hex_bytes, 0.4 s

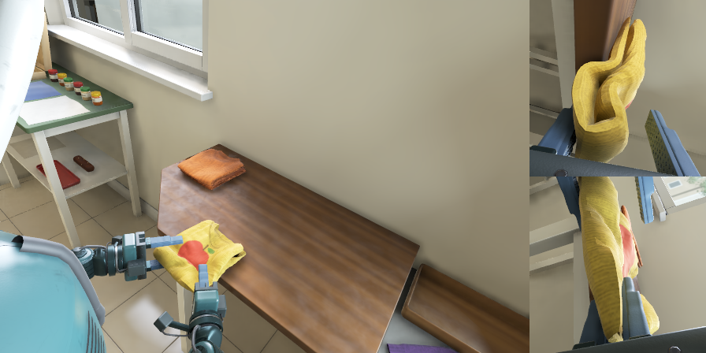R -77 602 454, -21 5 98, 7 -100 7, 9. L -148 588 502, 92 9 38, 6 -99 8, 58. Base. Camera 614, 7 56 83, 99 -12 0

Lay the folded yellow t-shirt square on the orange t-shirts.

800800800800800800EF483B80982E7E3725816785800800800
